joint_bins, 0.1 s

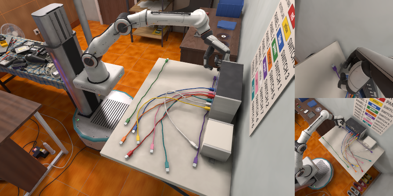R joints -13 42 49 -51 65 -12, 864 61 61, 4 -50 -86, 99 14 -3, 8, tips 25 46 155, 25 88 157, 9 62 106, -14 57 94, -31 55 85. Torso joints 309. Base. Camera 835 -800 698, -29 62 -73, 93 37 -5

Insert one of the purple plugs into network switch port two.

128 132 126 129 125 129 14 128 128 128 128 128 128 128 128 128 128 128 128 128 128 128 128 128 128 128
